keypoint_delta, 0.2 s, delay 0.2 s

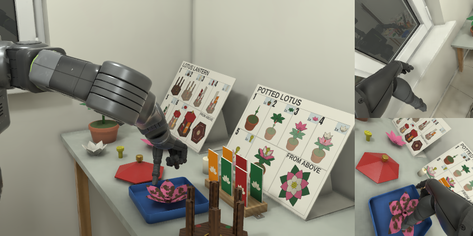R -31 510 1116, 0 100 0, 50 0 86, 72, tips 15 -12 123, 15 106 123, 6 44 74, -10 40 66, -22 39 60. L -795 234 1374, 0 100 0, 0 0 -100, 96, tips 15 12 123, 21 -106 124, 4 -106 125, -13 -107 122, -28 -104 102. Camera 591, 0 30 95, 100 0 0

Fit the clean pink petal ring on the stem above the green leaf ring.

R491481602489499502512499497t500499500i501500500m500500500r500500501l500500499 L501500501
